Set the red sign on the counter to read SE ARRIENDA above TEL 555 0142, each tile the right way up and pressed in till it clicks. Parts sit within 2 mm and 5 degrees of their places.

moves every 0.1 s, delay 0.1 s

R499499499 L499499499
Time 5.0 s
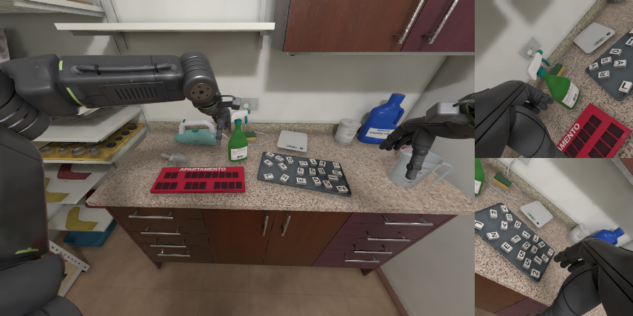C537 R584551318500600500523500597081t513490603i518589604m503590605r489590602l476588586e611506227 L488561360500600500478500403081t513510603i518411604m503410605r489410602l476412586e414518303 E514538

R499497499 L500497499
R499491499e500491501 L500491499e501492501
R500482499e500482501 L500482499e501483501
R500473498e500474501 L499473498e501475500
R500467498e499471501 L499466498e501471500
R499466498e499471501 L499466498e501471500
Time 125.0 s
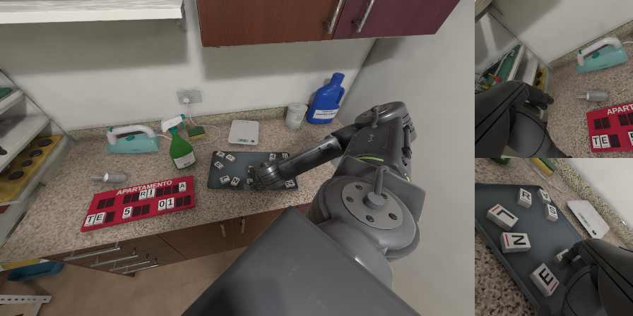C548 R520644346499600499475501597032t513509592i513570592m505537562r492534556l482533550e586558329 L387557296500600500567500426081t513510603i518411604m503410605r489410602l476412586e391514203 E459548

R564509515
R548509511
R533508507
R518506503
hold
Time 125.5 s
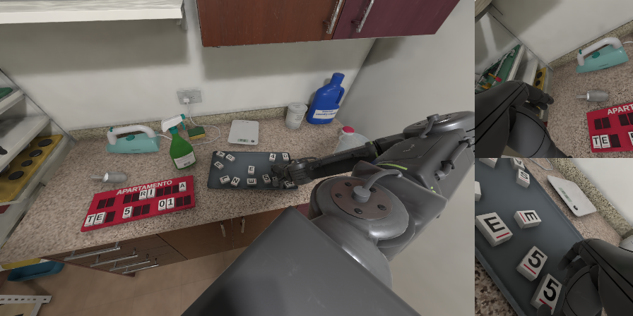C548 R542647352500600499475500597032t513509592i513570592m505537562r492534556l482533550e602553312 L387557296500600500567500426081t513510603i518411604m503410605r489410602l476412586e391514203 E459548

hold
hold
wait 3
R498499498
hold
hold
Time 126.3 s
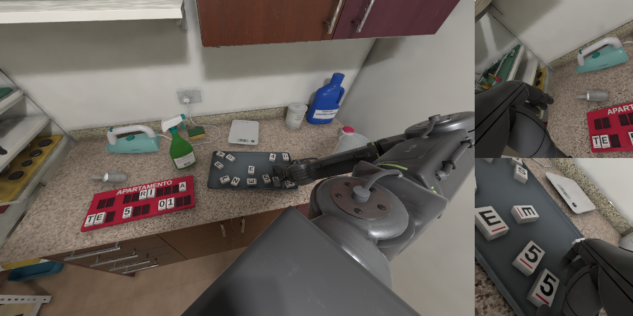C548 R543648352500600499475500597032t513509592i513570592m505537562r492534556l482533550e602553311 L387557296500600500567500426081t513510603i518411604m503410605r489410602l476412586e391514203 E459548

hold
R500499499
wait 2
R500506499501500500500t501504499i501495499
R500511499e492503513
R500511499t500504499e492501513
Rt500505499i500495500
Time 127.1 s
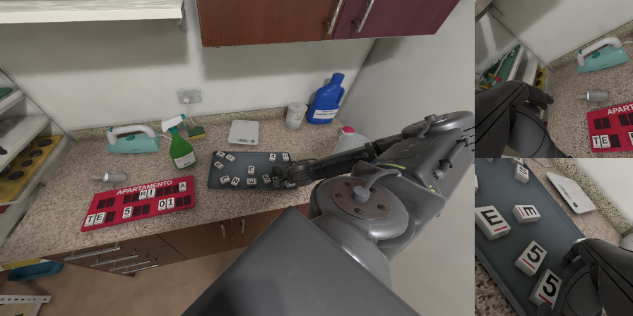C548 R543650352500600500475500597028t514511591i513567591m505537562r492534556l482533550e601553313 L387557296500600500567500426081t513510603i518411604m503410605r489410602l476412586e391514203 E459548

R500502499i500495500
Rt500501500i500499500
Rt500504499i501495498m500500499r500500499l500500499
Rt501511498i502489496m500500497r500500497l501500498
Rt501515497i502485495
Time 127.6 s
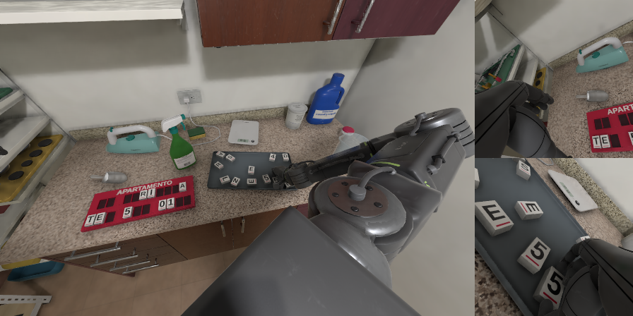C548 R543651352500600500475500597024t513514590i513564591m505537562r492534555l482533550e600554315 L387558296500600500567500426081t513510603i518411604m503410605r489410602l476412586e391515203 E459548

Ri502486495m500500497l501500498
Rt501516496i502485495m500500497r500500498l501500498
Rr500500498
R500495499m500500497r500500498l500500498
R500487499r500500498l500500498
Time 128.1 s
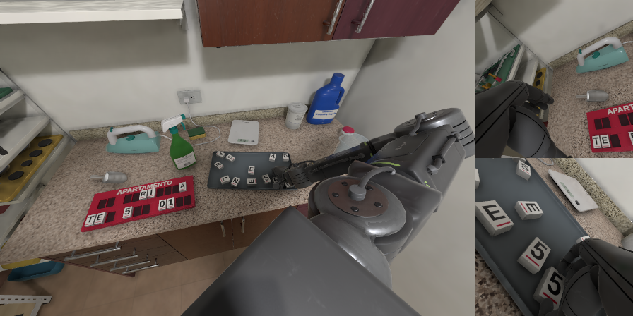C548 R543651352500600500475500597023t513515591i514563591m505537557r492534552l483533547e600554315 L387558296500600500567500426081t513510603i518411604m503410605r489410602l476412586e391515203 E459548

R495480498
R485478495t502516495m500500498r500500498l500500498
R470480491
R453483487
R439487484m500501499r499501499l500501499
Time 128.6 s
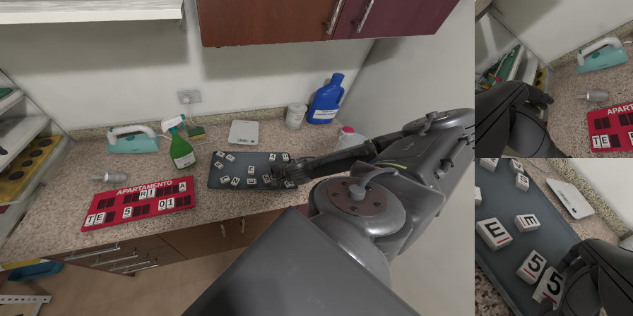C548 R539645351500600500476500597022t514515591i514563591m505537554r492533549l482533544e600552313 L387557296500600500567500426081t513510603i518411604m503410605r489410602l476412586e391515203 E459548

R429492482
R425496481
R423498480
R422499479r500501499l500501500e422525549
R421500478e411517545
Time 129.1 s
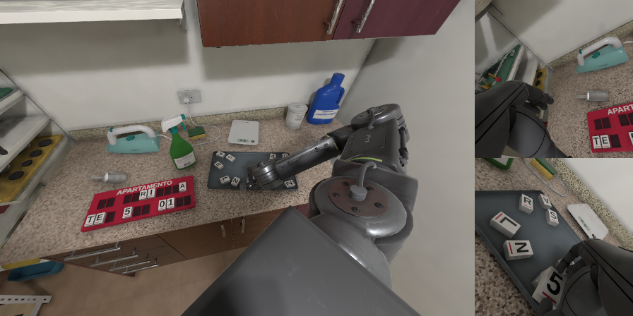C548 R511642344500600500476500597023t514515591i514563591m505538553r491534548l482534543e582561332 L387558296500600500567500426081t513510603i518411604m503410605r489410602l476412586e391514203 E459548

R421500478499499500500e392494541
R422499479500499500500e382478531
R423497481e386474517
R424497481e397481502
R423498480e408488491
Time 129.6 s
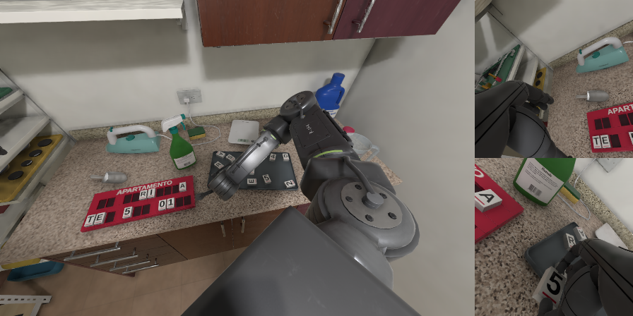C548 R478642335500600500475500597023t514515591i514563591m505538553r491535547l482535543e539560347 L387557296500600500567500426081t513510603i518411604m503410605r489410602l476412586e392514203 E459548

R423498479e417495483
R422498479e426504477
R423499479e434509473
R423500479e439512469
R423502479e442515464
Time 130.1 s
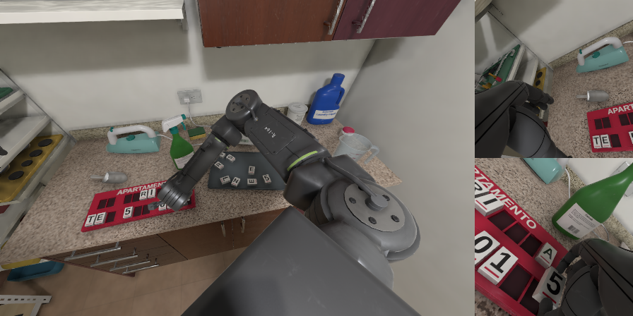C548 R445642327500600500475500597023t514515591i514563591m505538553r491535547l482535543e505558340 L388558296500600500567500426081t513510603i518411604m503410605r489410602l476412586e392514203 E459548

R427504480e446518460
R435506483e454518460
R448507486
R463507490
R479505495e487515483
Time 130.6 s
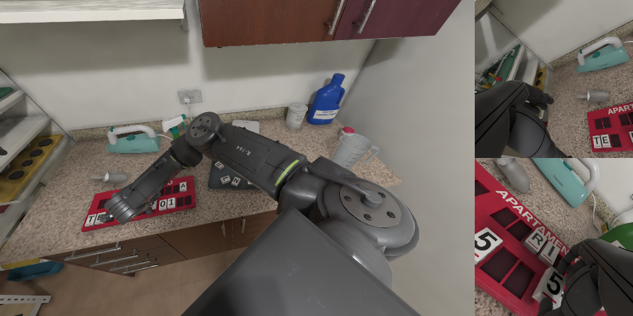C548 R416644319501600500475500597023t514515591i514563591m505538553r491535547l482535543e483564324 L388558296500600500567500426081t513510603i518411604m503410605r489410602l476412586e392514203 E459548

R491504498
hold
hold
hold
R502499500
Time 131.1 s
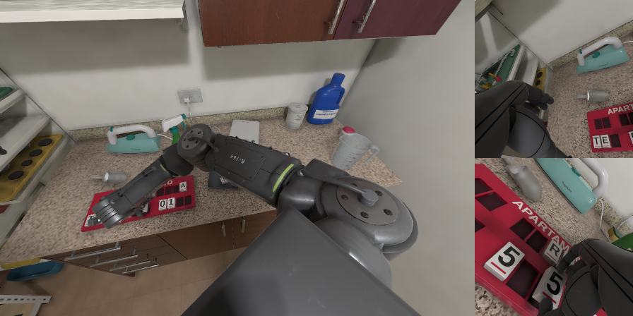C548 R410645317500600500475500597023t514515591i514563591m505538553r491535547l482535543e480568319 L388557296500600500567500426081t513510603i518411604m503410605r489410602l476412586e392514203 E459548

hold
R502503500
R502507500500499500500e503510499
R502509500e503514498
R502509501e503515498
R502508500e503514498
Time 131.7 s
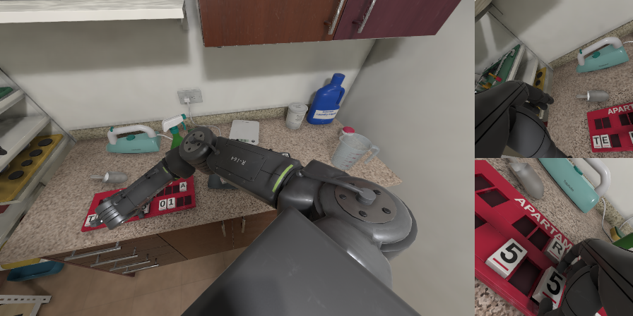C548 R410648317500600500474500597023t514515591i514563591m505538553r491535547l482535543e481570319 L388558296500600500567500426081t513510603i518411604m503410605r489410602l476412586e392514203 E459548

R502508500e503514498
R502507499e502514497
R501509500e502513496
R500507500
hold
